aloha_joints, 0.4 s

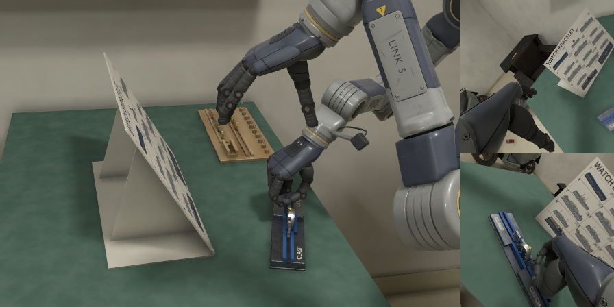R joints 27 34 -86 103 13 -72 33, 412 39 35, 2 -3 -100, 82 57 0, 0, tips 17 38 105, 20 51 107, 6 44 68, -10 41 61, -21 40 55. L joints 60 71 -35 111 62 -115 23, 437 321 341, 0 0 -100, -100 0 0, 96, tips 15 12 123, 21 -106 124, 4 -106 125, -13 -107 122, -28 -104 102. Torso joints 589. Base. Camera 370 1132 676, 13 -89 -44, -99 -16 3
[1.045, 1.241, -0.613, 1.943, 1.088, -2.001, 0.400, 1.00, 0.015, 0.012, 0.123, 0.021, -0.106, 0.124, 0.004, -0.106, 0.125, -0.013, -0.107, 0.122, -0.028, -0.104, 0.102, 0.469, 0.592, -1.498, 1.796, 0.233, -1.263, 0.570, 0.00, 0.017, 0.038, 0.105, 0.020, 0.051, 0.107, 0.006, 0.044, 0.068, -0.010, 0.041, 0.061, -0.021, 0.040, 0.055, 0.589, 0.000, 0.000, 0.000]

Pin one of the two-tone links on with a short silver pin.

[1.045, 1.242, -0.612, 1.944, 1.090, -2.002, 0.400, 1.00, 0.015, 0.012, 0.123, 0.021, -0.106, 0.124, 0.004, -0.106, 0.125, -0.013, -0.107, 0.122, -0.028, -0.104, 0.102, 0.462, 0.594, -1.494, 1.797, 0.233, -1.270, 0.572, 0.00, 0.017, 0.035, 0.106, 0.020, 0.053, 0.107, 0.006, 0.044, 0.069, -0.010, 0.041, 0.061, -0.021, 0.040, 0.056, 0.589, 0.000, 0.000, 0.000]
